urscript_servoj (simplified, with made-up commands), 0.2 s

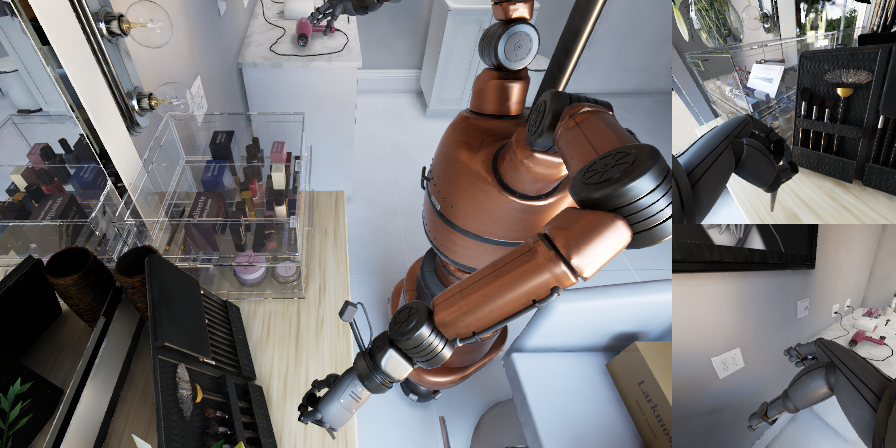R joints -3 7 -26 130 8 -26 40, 499 -356 352, 72 31 -62, 42 -90 4, 81, tips 13 -10 103, 18 89 104, 3 90 105, -11 90 102. L joints 73 49 36 88 7 -11 -2, 515 586 151, 60 -27 -75, -42 -91 -1, 0, tips 14 -33 90, 16 -41 91, 5 -38 53, -9 -37 46. Torso joints 330. Camera 474 794 779, -2 -68 -74, -100 2 1
right: servoj([-0.0541, 0.1160, -0.4561, 2.2611, 0.1452, -0.4459, 0.6948])
right: rq_move(0)
right: set_thumb([0.013, -0.010, 0.103])
right: set_index([0.018, 0.089, 0.104])
right: set_middle([0.003, 0.090, 0.105])
right: set_ring([-0.011, 0.090, 0.102])
left: servoj([1.2793, 0.8476, 0.6346, 1.5307, 0.1270, -0.1970, -0.0307])
left: rq_move(255)
left: set_thumb([0.014, -0.033, 0.090])
left: set_index([0.016, -0.041, 0.091])
left: set_middle([0.005, -0.038, 0.053])
left: set_ring([-0.009, -0.037, 0.046])
set_torso([0.330])

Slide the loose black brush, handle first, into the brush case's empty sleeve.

right: servoj([-0.0535, 0.1170, -0.4562, 2.2604, 0.1444, -0.4461, 0.6958])
left: servoj([1.3457, 0.9181, 0.7171, 1.4853, 0.0250, -0.1256, -0.0657])
left: set_thumb([0.016, -0.042, 0.085])
left: set_index([0.018, -0.032, 0.085])
